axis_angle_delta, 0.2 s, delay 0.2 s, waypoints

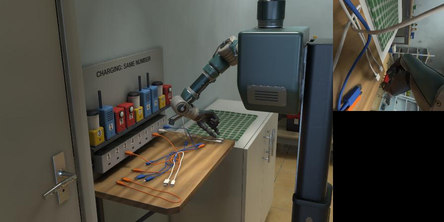R 351 -417 44, -71 2 -71, -3 -100 0, 13, tips 15 27 124, 15 66 126, 6 44 74, -10 40 66, -21 39 59. Base. Camera -146 1043 625, 43 -85 -29, -90 -44 -3

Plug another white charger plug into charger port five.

position: -0.5 0.1 -2.4; rotation: -0.17 0.32 -0.93 0.5; gripper: 1.4; thumb: 0.1 0.0 0.0; index: 0.0 0.0 0.0; middle: 0.0 0.0 0.0; ring: 0.0 0.0 -0.1; little: 0.0 0.1 0.0
base: 0.0 0.0 0.0
